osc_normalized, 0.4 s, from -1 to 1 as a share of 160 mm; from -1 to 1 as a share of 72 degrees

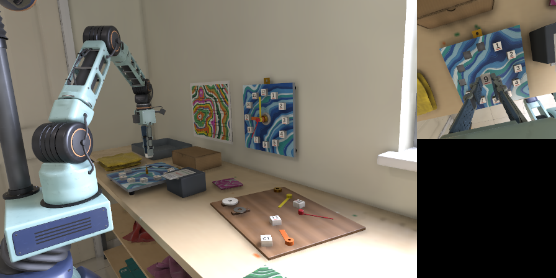R 410 395 133, 0 -1 -100, 1 -100 1, 24. Base. Camera -68 -820 404, 54 82 -18, 83 -56 -7

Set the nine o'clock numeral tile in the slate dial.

[-0.116, 0.525, -0.184, 0.001, -0.004, 0.006, 1.00, 0.000, 0.000, 0.000]
